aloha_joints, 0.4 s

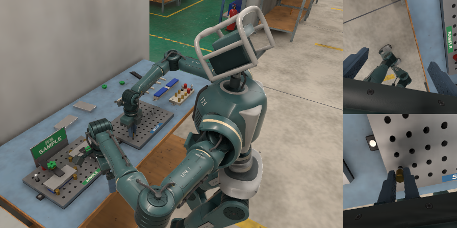R joints 92 17 -106 90 -88 75 -95, 458 -30 60, 0 -1 -100, -22 -98 1, 15. L joints 115 77 -106 117 99 -95 86, 373 349 194, 0 0 -100, 72 -70 0, 110. Torso joints 387. Base. Camera -1 888 941, 22 -77 -60, -95 -31 5
[2.012, 1.343, -1.857, 2.050, 1.727, -1.656, 1.498, 1.00, 1.611, 0.288, -1.855, 1.568, -1.532, 1.304, -1.651, 0.13, 0.387, 0.000, 0.000, 0.000]

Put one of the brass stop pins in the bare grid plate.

[2.012, 1.343, -1.857, 2.050, 1.727, -1.656, 1.498, 1.00, 1.597, 0.287, -1.864, 1.566, -1.545, 1.292, -1.647, 0.00, 0.387, 0.000, 0.000, 0.000]
